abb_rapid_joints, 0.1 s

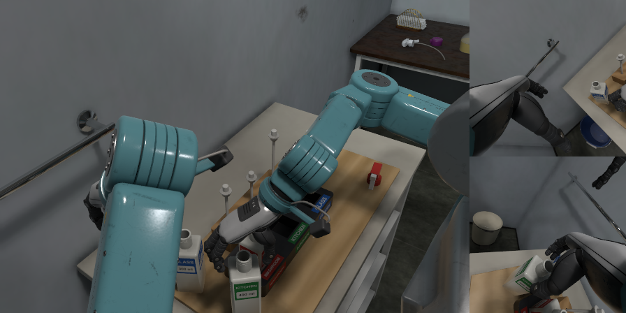R joints 111 -1 -84 100 69 -74 59, 423 158 190, 0 0 -100, 69 72 0, 67, tips 15 6 124, 21 87 125, 4 88 125. L joints 127 65 -69 110 89 -101 44, 476 317 358, 0 0 -100, -100 0 0, 96, tips 15 12 123, 21 -106 124, 4 -106 125. Torso joints 213. Base. Camera 135 484 764, 53 -58 -62, -76 -65 -4
T_ROB_R: MoveAbsJ [111.1,-1.3,-83.7,100.1,68.6,-73.9,59.2], vmax, fine, tool0;
T_ROB_R: g_MoveTo 66.7;
T_ROB_R: Set_thumb [15.3,5.8,124.2];
T_ROB_R: Set_index [21.4,87.2,125.1];
T_ROB_R: Set_middle [3.8,87.8,125.2];
T_ROB_L: MoveAbsJ [127.2,65.1,-69.5,110.3,88.5,-100.7,44.3], vmax, fine, tool0;
T_ROB_L: g_MoveTo 96.0;
T_ROB_L: Set_thumb [15.2,12.0,123.1];
T_ROB_L: Set_index [21.2,-105.7,124.2];
T_ROB_L: Set_middle [4.1,-106.2,125.3];
Set_torso [212.5];
Set_base [0.0,0.0,0.0];

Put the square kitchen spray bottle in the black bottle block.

T_ROB_R: MoveAbsJ [108.8,-1.2,-85.9,101.1,65.5,-72.6,60.6], vmax, fine, tool0;
T_ROB_R: g_MoveTo 57.2;
T_ROB_R: Set_thumb [15.3,11.0,124.2];
T_ROB_R: Set_index [21.4,81.2,125.1];
T_ROB_R: Set_middle [3.7,82.8,125.2];
Set_base [-0.1,0.0,0.0];
